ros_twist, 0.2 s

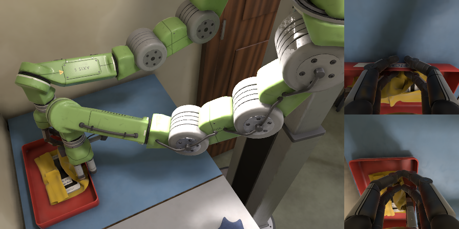R 613 -101 61, 0 0 -100, -99 -16 0, 0, tips 18 -4 147, 18 5 148, -18 6 147, -18 -8 147. L 556 8 19, 0 0 -100, -16 99 0, 10, tips 19 12 147, 18 -13 147, -18 -14 146, -18 14 146. Base. Camera 443 539 820, -19 -63 -75, -96 28 1

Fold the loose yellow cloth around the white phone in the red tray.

right_twist: {linear: {x: 0.000, y: 0.000, z: 0.000}, angular: {x: 0.00, y: 0.00, z: 0.00}}
right_gripper: {position: 0.000}
right_thumb: {thumb_x: 0.000, thumb_y: 0.000, thumb_z: 0.000}
right_index: {index_x: 0.000, index_y: 0.000, index_z: 0.000}
right_middle: {middle_x: 0.000, middle_y: 0.000, middle_z: 0.000}
right_ring: {ring_x: 0.000, ring_y: 0.000, ring_z: 0.000}
left_twist: {linear: {x: 0.000, y: 0.000, z: 0.000}, angular: {x: 0.00, y: 0.00, z: 0.00}}
left_gripper: {position: 0.001}
left_thumb: {thumb_x: 0.000, thumb_y: -0.015, thumb_z: 0.000}
left_index: {index_x: 0.000, index_y: 0.014, index_z: 0.000}
left_middle: {middle_x: 0.000, middle_y: 0.011, middle_z: -0.001}
left_ring: {ring_x: 0.000, ring_y: -0.013, ring_z: -0.003}
cmd_vel: {linear: {x: 0.000, y: 0.000}, angular: {z: 0.00}}
